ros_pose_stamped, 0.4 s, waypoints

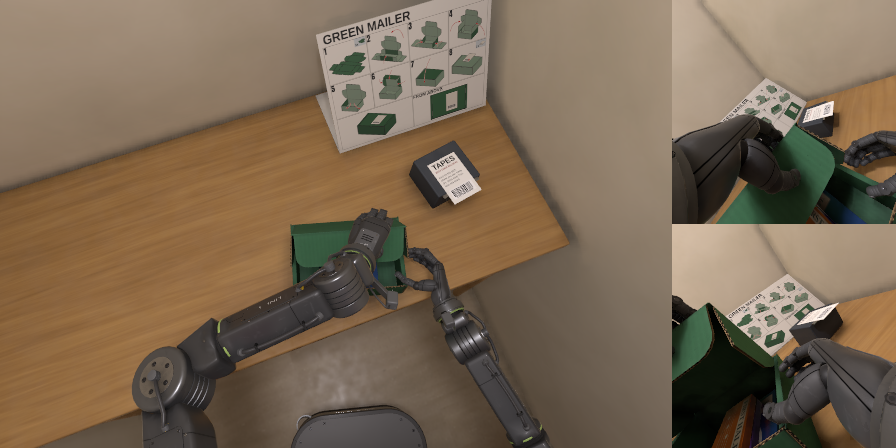R 552 -123 885, 53 82 -21, 84 -54 0, 44, tips 13 11 104, 18 68 105, 4 68 105, -10 68 102, -24 70 91. L 574 -59 1006, 20 -19 -96, -86 44 -26, 38, tips 13 -22 104, 17 -74 106, 3 -72 105, -11 -75 102, -23 -76 91. Base. Camera 336 45 1788, 34 -3 -94, -9 -100 0
right_pose: {position: {x: 0.5523, y: -0.1226, z: 0.8846}, orientation: {x: -0.684, y: -0.374, z: -0.551, w: 0.299}}
right_gripper: {position: 0.0438}
right_thumb: {thumb_x: 0.0126, thumb_y: 0.0113, thumb_z: 0.1044}
right_index: {index_x: 0.0178, index_y: 0.0676, index_z: 0.1053}
right_middle: {middle_x: 0.0037, middle_y: 0.0679, middle_z: 0.1049}
right_ring: {ring_x: -0.0102, ring_y: 0.0680, ring_z: 0.1021}
right_little: {little_x: -0.0236, little_y: 0.0699, little_z: 0.0913}
left_pose: {position: {x: 0.5738, y: -0.0585, z: 1.0058}, orientation: {x: -0.513, y: 0.847, z: -0.134, w: 0.037}}
left_gripper: {position: 0.0382}
left_thumb: {thumb_x: 0.0133, thumb_y: -0.0225, thumb_z: 0.1039}
left_index: {index_x: 0.0167, index_y: -0.0743, index_z: 0.1060}
left_middle: {middle_x: 0.0031, middle_y: -0.0722, middle_z: 0.1051}
left_ring: {ring_x: -0.0106, ring_y: -0.0754, ring_z: 0.1023}
left_little: {little_x: -0.0232, little_y: -0.0761, little_z: 0.0910}
base: {forward: 0.0000, left: 0.0000, turn_left: 0.000}

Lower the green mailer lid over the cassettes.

right_pose: {position: {x: 0.5525, y: -0.1228, z: 0.8827}, orientation: {x: -0.684, y: -0.375, z: -0.551, w: 0.298}}
right_gripper: {position: 0.0453}
right_thumb: {thumb_x: 0.0083, thumb_y: 0.0098, thumb_z: 0.1037}
right_index: {index_x: 0.0178, index_y: 0.0671, index_z: 0.1052}
right_middle: {middle_x: 0.0037, middle_y: 0.0674, middle_z: 0.1048}
right_ring: {ring_x: -0.0102, ring_y: 0.0677, ring_z: 0.1021}
right_little: {little_x: -0.0236, little_y: 0.0700, little_z: 0.0913}
left_pose: {position: {x: 0.5760, y: -0.0582, z: 0.9956}, orientation: {x: -0.518, y: 0.847, z: -0.119, w: 0.011}}
left_gripper: {position: 0.0347}
left_thumb: {thumb_x: 0.0125, thumb_y: -0.0179, thumb_z: 0.1034}
left_index: {index_x: 0.0172, index_y: -0.0654, index_z: 0.1053}
left_middle: {middle_x: 0.0030, middle_y: -0.0679, middle_z: 0.1050}
left_ring: {ring_x: -0.0106, ring_y: -0.0633, ring_z: 0.1023}
left_little: {little_x: -0.0232, little_y: -0.0654, little_z: 0.0913}
